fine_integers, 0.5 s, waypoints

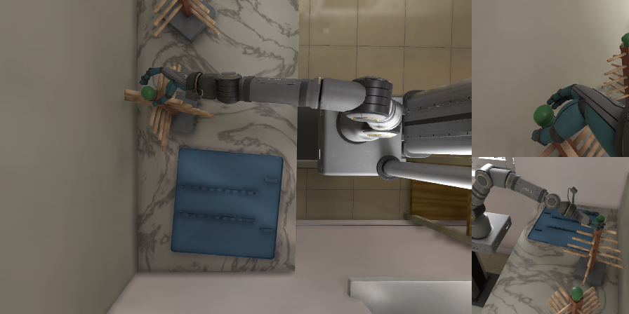R 720 -52 376, 80 49 -36, 48 -87 -10, 52, tips 13 8 104, 18 72 105, 4 73 105. Base. Camera 515 92 1106, -3 3 -100, -100 -1 3
72040,-5159,37628,-22663,-5042,-15149,5207,1271,758,10440,1838,7162,10538,355,7288,10524,0,0,0

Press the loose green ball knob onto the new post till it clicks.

65074,-5681,41311,-22611,-5071,-15250,4761,1267,872,10469,1790,6939,10540,356,6948,10554,-5,17,0
